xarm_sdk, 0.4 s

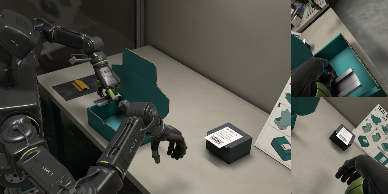R 445 -243 153, -1 0 -100, 90 43 -1, 37, tips 15 21 124, 21 73 125, 4 73 125, -13 73 122, -27 75 109. L 348 202 98, 0 1 -100, -39 92 1, 22, tips 16 -21 107, 17 -72 107, 6 -45 63, -10 -43 56, -22 -42 51. Base. Camera 121 -1222 960, 22 83 -50, 97 -26 1
right.set_servo_cartesian([444.7, -243.2, 153.2, -179.2, -0.2, 115.2])
right.set_gripper_position(324)
right.move_thumb(14.8, 21.2, 124.4)
right.move_index(21.2, 72.8, 125.2)
right.move_middle(3.7, 72.8, 125.1)
right.move_ring(-12.6, 73.2, 121.8)
right.move_little(-27.2, 74.7, 109.1)
left.set_servo_cartesian([348.2, 201.8, 98.4, 179.5, 0.3, -156.8])
left.set_gripper_position(194)
left.move_thumb(16.4, -21.2, 106.6)
left.move_index(16.7, -71.6, 107.0)
left.move_middle(6.4, -44.8, 62.8)
left.move_ring(-10.4, -43.1, 55.8)
left.move_little(-22.0, -41.6, 50.7)
base.move(0.0, 0.0, 0.0)

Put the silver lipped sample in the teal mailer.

right.set_servo_cartesian([445.2, -244.1, 152.4, -179.3, -0.3, 115.2])
right.set_gripper_position(323)
right.move_thumb(15.0, 20.7, 124.4)
right.move_index(21.1, 72.8, 125.1)
right.move_middle(4.5, 72.3, 125.0)
right.move_ring(-12.6, 73.5, 121.8)
right.move_little(-27.3, 74.9, 109.1)
left.set_servo_cartesian([367.5, 163.4, 88.6, 180.2, 0.3, -157.4])
left.set_gripper_position(62)
left.move_thumb(17.2, -30.0, 104.0)
left.move_index(17.8, -62.6, 103.9)
left.move_middle(6.4, -44.8, 62.7)
left.move_ring(-10.2, -42.5, 56.0)
left.move_little(-21.6, -41.5, 50.6)
